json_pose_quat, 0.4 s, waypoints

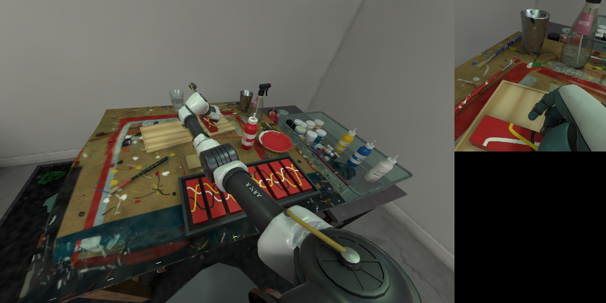R 738 -468 51, 52 -8 -85, -15 -99 0, 36, tips 15 11 124, 15 81 126, 6 43 74, -10 40 66, -22 40 60. Base. Head -39 37. Camera 129 -56 510, 52 -50 -69, -62 -78 10
{"arm": {"position": [0.738, -0.468, 0.051], "rotation": [0.021, 0.959, -0.074, 0.273], "gripper": 0.036, "thumb": [0.015, 0.011, 0.124], "index": [0.015, 0.081, 0.126], "middle": [0.006, 0.043, 0.074], "ring": [-0.010, 0.040, 0.066], "little": [-0.022, 0.040, 0.060]}, "base": [0.000, 0.000, 0.000], "head": [-0.680, 0.645]}

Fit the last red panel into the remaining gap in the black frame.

{"arm": {"position": [0.738, -0.468, 0.031], "rotation": [0.018, 0.959, -0.067, 0.274], "gripper": 0.028, "thumb": [0.015, 0.016, 0.124], "index": [0.014, 0.076, 0.126], "middle": [0.006, 0.044, 0.074], "ring": [-0.010, 0.041, 0.065], "little": [-0.022, 0.040, 0.059]}, "head": [-0.669, 0.651]}
